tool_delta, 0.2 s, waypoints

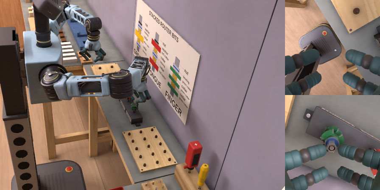R 56 946 1317, 0 100 0, -76 0 65, 13, tips 19 -15 109, 19 15 109, -19 14 109, -19 -14 109. L -205 869 1565, -3 100 1, 98 3 -21, 31, tips 19 23 109, 19 -24 109, -19 -23 109, -19 23 109. Base. Camera 1044, 5 57 82, 100 -9 0

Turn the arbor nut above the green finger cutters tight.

R502509500500500440500t500500500i500500500m500500500r500501500 L500500500500500499501t500500500i500500500m500500500r500500500 B501500500
